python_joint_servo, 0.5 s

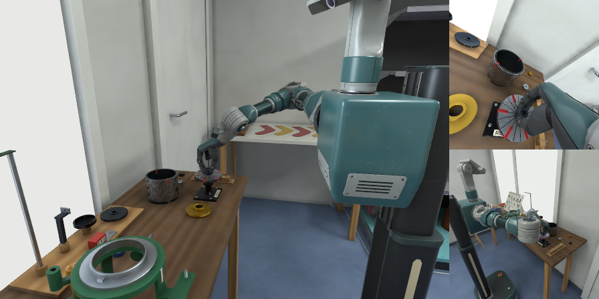R joints 112 79 -123 131 -132 70 -98, 456 -290 106, 0 0 -100, 94 -34 0, 12, tips 15 32 124, 24 57 125, 7 61 125, -10 43 56, -22 42 51. Torso joints 647. Base. Camera 236 613 469, 16 -94 -29, -99 -17 0
arm.servo_j([1.953, 1.387, -2.148, 2.291, -2.312, 1.213, -1.716])
arm.gripper.move(0.012)
arm.move_thumb(0.015, 0.032, 0.124)
arm.move_index(0.024, 0.057, 0.125)
arm.move_middle(0.007, 0.061, 0.125)
arm.move_ring(-0.010, 0.043, 0.056)
arm.move_little(-0.022, 0.042, 0.051)
torso.move(0.647)
base.move(0.000, 0.000, 0.000)

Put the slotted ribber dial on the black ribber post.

arm.servo_j([1.895, 1.371, -2.166, 2.278, -2.377, 1.177, -1.670])
arm.gripper.move(0.000)
arm.move_thumb(0.020, 0.054, 0.116)
arm.move_index(0.021, 0.046, 0.121)
arm.move_middle(0.006, 0.050, 0.120)
arm.move_little(-0.021, 0.042, 0.051)
